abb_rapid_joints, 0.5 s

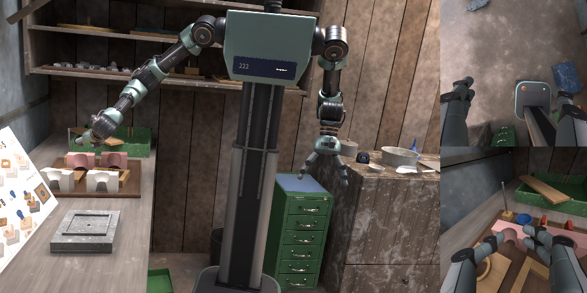R joints -21 49 82 7 -105 -136, 143 -676 944, -62 -60 -50, -69 72 0, 29, tips 0 -24 145, 12 23 147, -12 23 147. L joints -41 8 142 4 -84 97, 270 250 977, 30 0 -95, 0 -100 0, 126, tips 0 75 145, 12 -74 147, -12 -74 147. Torso joints 880. Base. Camera 1501 44 1377, -96 -12 -26, -15 98 10
T_ROB_R: MoveAbsJ [-21.5,48.5,81.6,7.1,-105.1,-135.8], vmax, fine, tool0;
T_ROB_R: g_MoveTo 29.3;
T_ROB_R: Set_thumb [0.0,-23.8,145.5];
T_ROB_R: Set_index [11.5,22.7,146.7];
T_ROB_R: Set_middle [-11.5,22.7,146.7];
T_ROB_L: MoveAbsJ [-40.7,8.2,142.2,4.3,-83.8,96.6], vmax, fine, tool0;
T_ROB_L: g_MoveTo 126.1;
T_ROB_L: Set_thumb [0.0,75.1,145.4];
T_ROB_L: Set_index [11.5,-74.1,146.5];
T_ROB_L: Set_middle [-11.5,-74.1,146.5];
Set_torso [879.8];
Set_base [0.0,0.0,0.0];

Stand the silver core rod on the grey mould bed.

T_ROB_R: MoveAbsJ [-27.7,43.0,73.5,-17.6,-96.4,-137.6], vmax, fine, tool0;
T_ROB_R: g_MoveTo 29.6;
T_ROB_R: Set_index [11.5,23.0,146.7];
T_ROB_R: Set_middle [-11.5,23.0,146.7];
Set_base [0.1,0.1,0.0];
